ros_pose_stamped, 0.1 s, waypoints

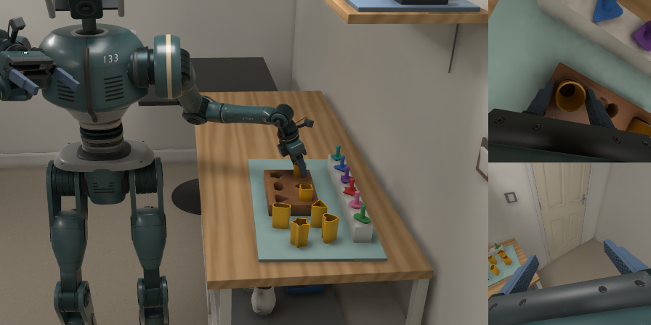R 446 -26 1347, 61 72 -32, 79 -57 23, 110. L -34 633 878, -6 34 -94, 97 23 2, 53. Base. Camera 1718 243 1797, -89 10 -45, 10 99 2
right_pose: {position: {x: 0.4463, y: -0.0259, z: 1.3468}, orientation: {x: -0.689, y: -0.431, z: -0.555, w: 0.178}}
right_gripper: {position: 0.1100}
left_pose: {position: {x: -0.0337, y: 0.6333, z: 0.8779}, orientation: {x: -0.611, y: -0.771, z: -0.117, w: 0.134}}
left_gripper: {position: 0.0526}
base: {forward: 0.0000, left: 0.0000, turn_left: 0.000}

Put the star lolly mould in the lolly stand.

right_pose: {position: {x: 0.4466, y: -0.0260, z: 1.3469}, orientation: {x: -0.689, y: -0.431, z: -0.555, w: 0.178}}
left_pose: {position: {x: -0.0316, y: 0.6329, z: 0.9197}, orientation: {x: -0.610, y: -0.771, z: -0.119, w: 0.136}}
base: {forward: 0.0001, left: 0.0003, turn_left: -0.001}
